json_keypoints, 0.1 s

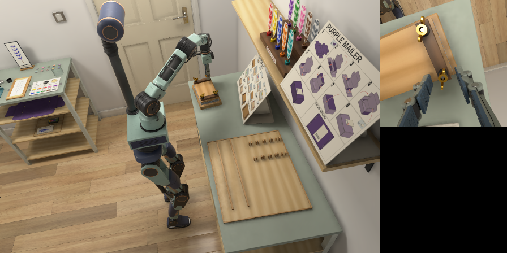R 427 468 113, 0 0 -100, 3 100 0, 47. Base. Camera 211 -1180 1399, 1 68 -73, 98 -15 -12
{"arm": {"points": [426.1, 468.0, 233.4, 425.7, 434.5, 113.4, 427.5, 501.1, 113.3]}, "base": [0.0, 0.0, 0.000]}

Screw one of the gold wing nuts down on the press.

{"arm": {"points": [426.1, 467.7, 233.4, 442.5, 438.5, 113.4, 410.7, 497.1, 113.3]}, "base": [0.0, -0.1, 0.000]}
